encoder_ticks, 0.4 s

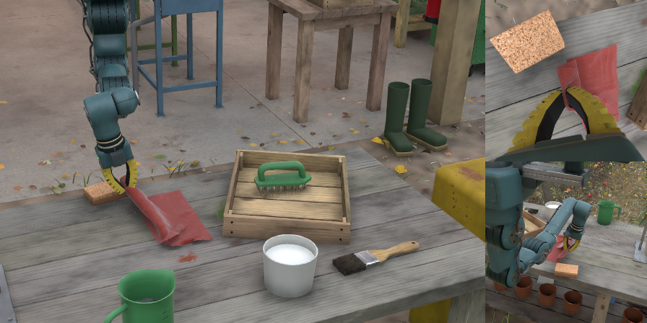R joints -80 1 70 43 14 -116 -4, 85 430 68, -22 0 -97, -97 1 22, 2. Torso joints 187. Base. Camera 496 2033 983, -37 -81 -45, -91 41 2
1140,2059,2846,2540,2210,729,2006,2,187,0,0,2048

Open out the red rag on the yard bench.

1154,2065,2783,2525,2093,813,1936,5,187,0,0,2048
